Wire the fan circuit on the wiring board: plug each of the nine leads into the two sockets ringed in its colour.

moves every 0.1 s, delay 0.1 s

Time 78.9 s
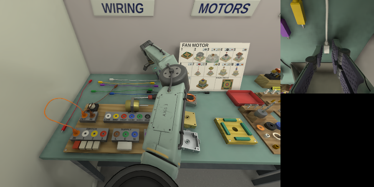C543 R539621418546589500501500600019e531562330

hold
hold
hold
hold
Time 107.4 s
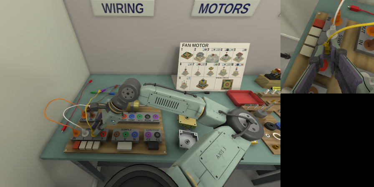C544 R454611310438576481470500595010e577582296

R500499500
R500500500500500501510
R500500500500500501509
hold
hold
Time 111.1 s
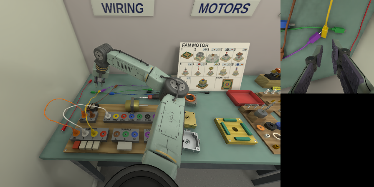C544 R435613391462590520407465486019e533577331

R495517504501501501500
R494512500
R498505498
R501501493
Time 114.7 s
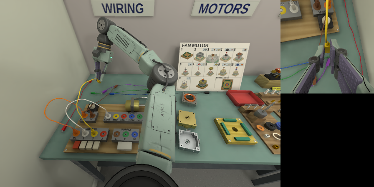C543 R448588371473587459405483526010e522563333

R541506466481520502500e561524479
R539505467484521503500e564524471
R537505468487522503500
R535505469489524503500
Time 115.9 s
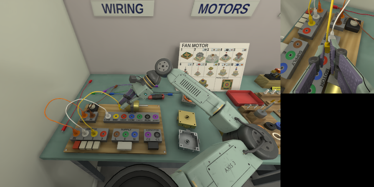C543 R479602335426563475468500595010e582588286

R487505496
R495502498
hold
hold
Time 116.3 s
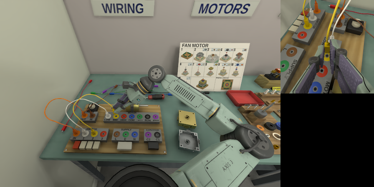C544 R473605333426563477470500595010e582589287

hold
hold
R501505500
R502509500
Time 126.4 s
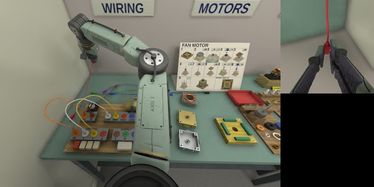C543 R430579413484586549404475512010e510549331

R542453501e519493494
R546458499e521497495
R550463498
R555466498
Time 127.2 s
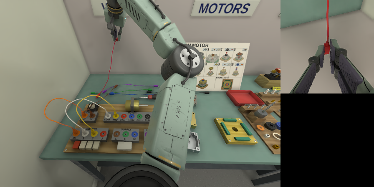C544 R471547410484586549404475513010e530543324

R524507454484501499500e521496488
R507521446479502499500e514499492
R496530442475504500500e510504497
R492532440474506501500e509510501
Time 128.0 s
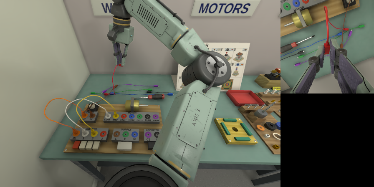C544 R478564367485599495408488538010e546545317

R494533442476517508500e531527488
R495531445478518509500e534529484
R495530446479520510500
R495529447481522512500
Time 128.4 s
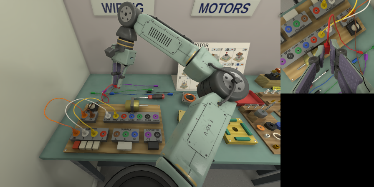C544 R476577343470591471422494562010e559554312

R496529450483522513500e540547467
R495529452485523514500e540552459
R492531455488524514500e537551452
R488533460490523514500
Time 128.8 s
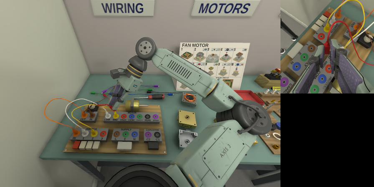C544 R474589323444576467446498584010e576572298

R481535470493519512500
R474534480495514509500
R473525488497507505500
R477515492499503502500e497503506
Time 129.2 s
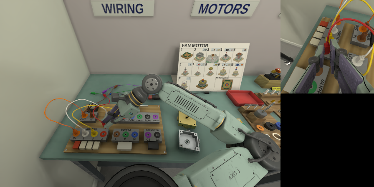C544 R466603312427564476469499595010e584589281

R486507495e497496507
hold
R499500500
hold
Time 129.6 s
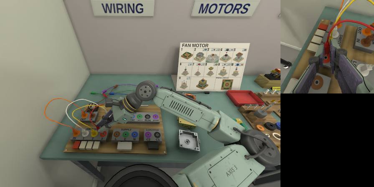C544 R461606310426563477470499595010e584590283

hold
hold
hold
hold
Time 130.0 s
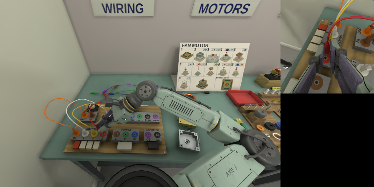C544 R461606310426563477470499595010e584590283

hold
hold
hold
R501505499
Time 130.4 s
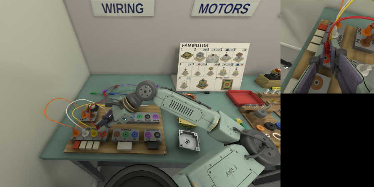C544 R461606310426563477470499595010e583590283

R503510499
R503511499
R502508500
R501505500
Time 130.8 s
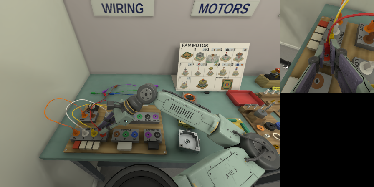C544 R462609310426563477470499595010e584592281

R500505500
R500504500
hold
hold
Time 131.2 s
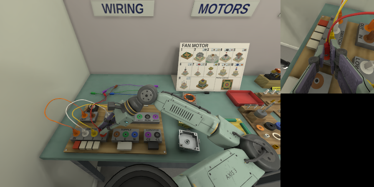C543 R462610310425562477470499595010e584593281

R502502500501500494500
R503501500503500490500
R503501500504500487500
R503502501504500488500
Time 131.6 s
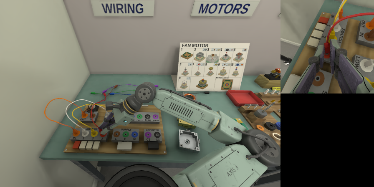C543 R463610310431569478470500595010e584589283

R503505501502500492500
R502509501
R501512500
R500512500
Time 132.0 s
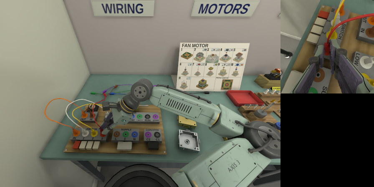C543 R463611310436574480470500595010e583582286

hold
hold
hold
R499503500
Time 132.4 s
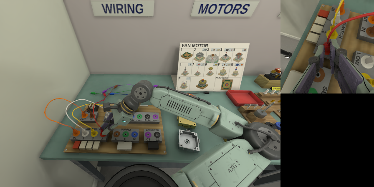C543 R463611310436574480470500595010e583583285

R499498500
hold
R500497500
R500498500
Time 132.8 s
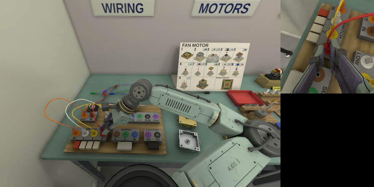C544 R463611310438576480470500595010e583581286

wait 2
R500499500
R500500500500500501510
R500500500500500501509
hold
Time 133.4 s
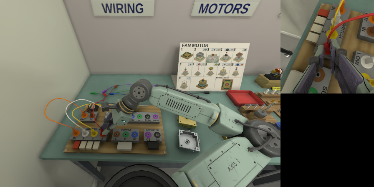C544 R463611310437575480470500595012e583581286

R500501500
R501499500
R507491502e504494493
R514479505501499499500e503489493
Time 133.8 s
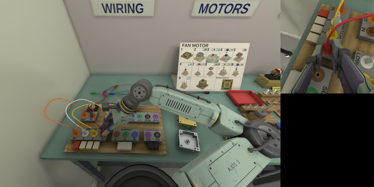C544 R464611310437575480470500595019e583581286

R519465509501493496500
R519454513502486492500
R512448515504479488500
R503446517506474486500
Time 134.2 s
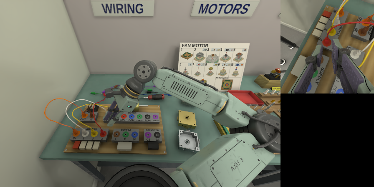C544 R471595314446580475458500591019e582574287

R493450522507473486500e453449549
R486456529508473487500e445452547
R480466538510472487500e439460545
R477479546511472488500e436471541
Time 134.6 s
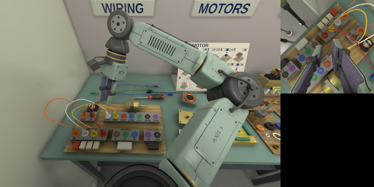C544 R468575325473591469427502568019e564554306

R476489550512472489500e437480535
R476496550513473490500e443486527
R476499550515473492500e447490522
R475502550516473493500e453493517
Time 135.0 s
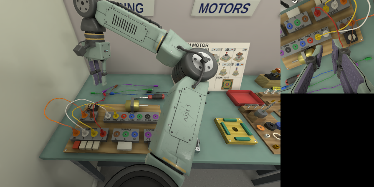C544 R459570345498598479407506536019e539544321

R477510549517473494500e462499513
R479519545517474495500e474504510
R482531538517473497500e489511508
R486541530517473498500e504517506
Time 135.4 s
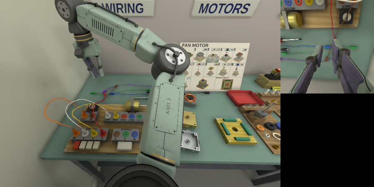C544 R450575364509600502400509500019e523544327

R490549522517473500500e517524504
R493551516517474502500e525527502
R494550512516475503500e527529501
R495544510513479503500e526527499
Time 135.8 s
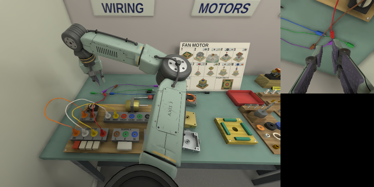C544 R446595372503596528407512466019e527553329

R496536507509485503500
R497526505505491502500
R498514503
hold
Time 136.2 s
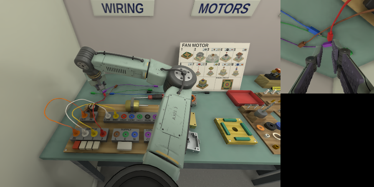C544 R444609375493592538415514450019e535562329

R500501500
hold
R500501500
R499506500500505500500
R498513500499510500500
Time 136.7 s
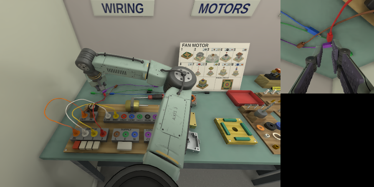C544 R444609375493592538415514450019e535563329

R497517500499511500500
R498517500500509500500
R500515500
R501513501e499504501
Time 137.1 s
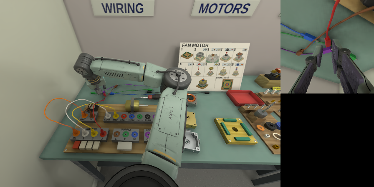C544 R443615375498593538409514462019e532565331

R501509501e500501500
R501506500
R504502501
R506500502
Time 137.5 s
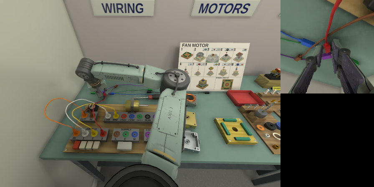C544 R443620376499592538408514463019e532567331

hold
R501500501
hold
R500500500499500500481
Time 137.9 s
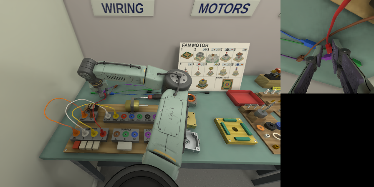C544 R445620376499592538408514463019e533567331

hold
hold
R500500500
hold
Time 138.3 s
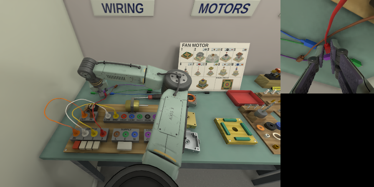C544 R445620376499593537408514463011e533567331

hold
hold
hold
R501487499500501500500
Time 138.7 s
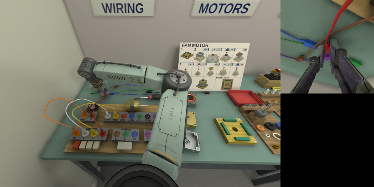C544 R445620376499593537408514463010e533567331

R502474498498503499500
R503462499493512498500e485478501
R504458499486520498500e475474503
R506455498483525499500
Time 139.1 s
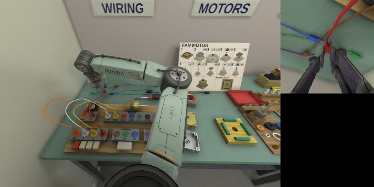C543 R446611376502594533406513469010e531562331

R509459495482526500500e478480501
R515466490482526501500e490476495
R521472485482526503500e504480492
R528480480482528505500e519492492
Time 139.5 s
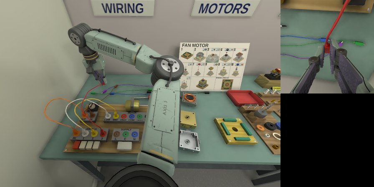C544 R450593373510599506400509502010e523553330

R532490477483527506500e532505491
R535498475483527508500e543509487
R536503473483527510500e551504478
R535505473485527511500e555506472
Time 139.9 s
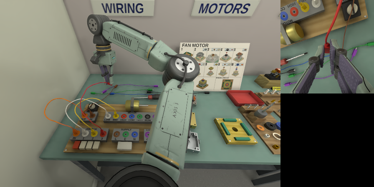C544 R462588364498598480408506539010e535552326

R536505472486528512500e559514467
R536506472487528514500e562523461
R536506471488528515500e562529453
R534507470490527516500e559541447
